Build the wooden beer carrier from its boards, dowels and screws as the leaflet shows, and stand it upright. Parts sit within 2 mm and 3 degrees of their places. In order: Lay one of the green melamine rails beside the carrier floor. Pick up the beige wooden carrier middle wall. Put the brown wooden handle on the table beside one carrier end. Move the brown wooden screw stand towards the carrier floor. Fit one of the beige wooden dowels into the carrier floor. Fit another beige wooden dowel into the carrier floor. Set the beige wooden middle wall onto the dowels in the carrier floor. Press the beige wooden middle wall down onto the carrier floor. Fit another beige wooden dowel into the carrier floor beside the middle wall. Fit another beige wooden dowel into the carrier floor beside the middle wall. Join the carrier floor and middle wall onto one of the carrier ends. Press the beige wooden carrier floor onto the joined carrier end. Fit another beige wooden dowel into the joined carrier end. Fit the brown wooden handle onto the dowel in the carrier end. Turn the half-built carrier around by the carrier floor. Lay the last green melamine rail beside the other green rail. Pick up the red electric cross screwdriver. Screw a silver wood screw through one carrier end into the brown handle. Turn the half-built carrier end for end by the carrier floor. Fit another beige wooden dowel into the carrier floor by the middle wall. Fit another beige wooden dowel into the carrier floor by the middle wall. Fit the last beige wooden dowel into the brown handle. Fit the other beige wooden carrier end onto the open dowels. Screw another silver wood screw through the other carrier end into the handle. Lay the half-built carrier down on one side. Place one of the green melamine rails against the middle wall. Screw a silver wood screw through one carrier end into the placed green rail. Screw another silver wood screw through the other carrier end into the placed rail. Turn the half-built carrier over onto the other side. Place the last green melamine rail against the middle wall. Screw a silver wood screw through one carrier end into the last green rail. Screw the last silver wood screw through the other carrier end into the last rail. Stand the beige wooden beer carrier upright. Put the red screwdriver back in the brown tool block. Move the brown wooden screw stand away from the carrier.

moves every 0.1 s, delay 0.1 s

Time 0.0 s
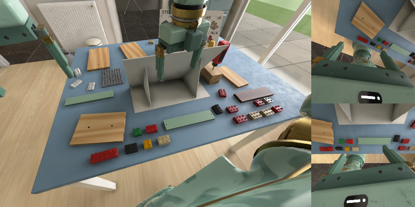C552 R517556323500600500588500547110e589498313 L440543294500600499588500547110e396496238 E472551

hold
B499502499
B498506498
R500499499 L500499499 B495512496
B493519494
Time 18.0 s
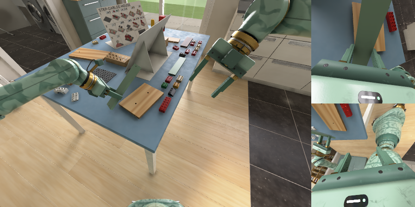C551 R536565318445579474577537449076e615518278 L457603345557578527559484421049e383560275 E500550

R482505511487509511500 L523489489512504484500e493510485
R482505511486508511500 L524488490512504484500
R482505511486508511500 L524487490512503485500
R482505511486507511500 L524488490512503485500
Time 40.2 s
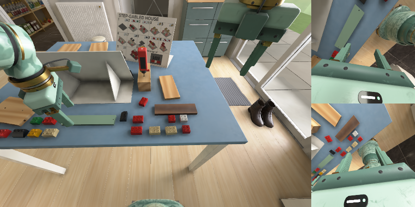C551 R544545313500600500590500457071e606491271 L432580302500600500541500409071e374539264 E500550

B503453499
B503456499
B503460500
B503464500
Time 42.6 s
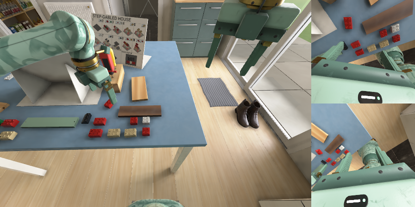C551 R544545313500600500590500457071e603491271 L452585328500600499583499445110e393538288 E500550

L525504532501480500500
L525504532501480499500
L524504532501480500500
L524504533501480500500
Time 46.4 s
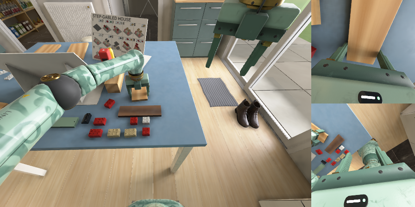C551 R544545313500600500590500457071e603491271 L478622363500600501599500514085e439554303 E500550

hold
R495508502500504502515 L499486499
R489517506500509504500 L497473496500501500500
R485524509499513505500 L489466485500507500500
R482528510499516506500 L480468472500513500500
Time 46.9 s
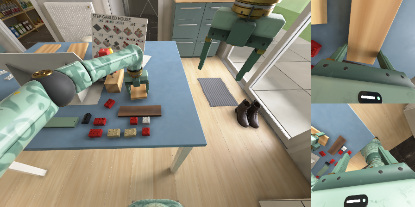C551 R541549315496600500586503450086e603493273 L477615361500600501599500513085e436552303 E500550

R479531511499518507500 L473471462500516500500
R479532512499518507500 L470475458499518500500
R480532512498517507500 L469478456498520500500
R480533512498517507500 L468478456498520501500
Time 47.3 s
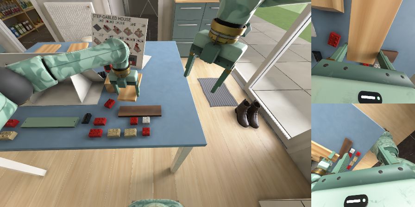C551 R533563320487599499570508429086e601500281 L466604346501600502599500489085e413547299 E500550

R480532512497517508500 L468478457499520501500
R480532512497518508500e495521514 L468478458499520501500
R480532512497518507500e492520514 L468478459499520501500
R480532512496517507500e491521514 L468478459499520501500
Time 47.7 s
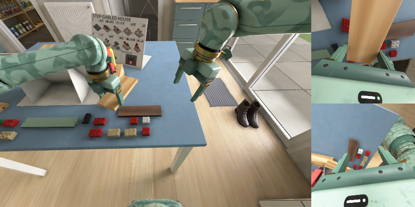C551 R523578326475597499546510412086e598511289 L451594327500600501590500457085e390541286 E500550

R480532512496517507500 L469478459499520500500
R480532512495517507500 L470477460499519500500
R480532512495517507500 L470478461499519501500
R480532512495517507500 L472479464499519501500
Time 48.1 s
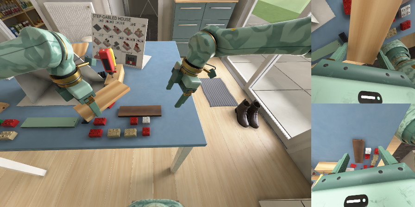C551 R516590331467594498525507403086e595519294 L440586312501600501577500436085e380539276 E500550

R479534511495515507500 L477483470499516501500
R479536509495512506500 L483487477499512500500
R482533506497508504500 L491492487
R487527502 L497496495500502500500
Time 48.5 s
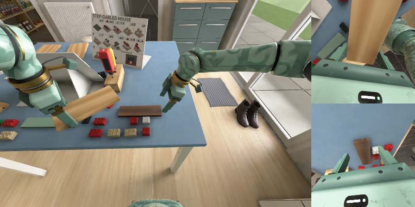C551 R506606335458591498505500400086e588534299 L431580301501600500562500422085e371536262 E500550

R493515500
R498505500
hold
hold
hold
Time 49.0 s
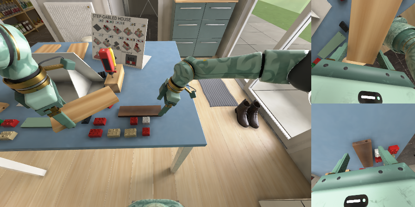C551 R504610336458591498504500400086e586536300 L431580301500600500562500422085e371536262 E500550

hold
R501499499
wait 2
R500499500
hold
R499500500
R495505499500501500500
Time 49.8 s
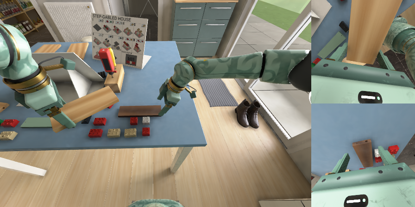C551 R505610335458591499504500400086e586536300 L431580301500600500562500422085e371536262 E500550

R491511499499502501500
R491513499
R493513500
R494512499
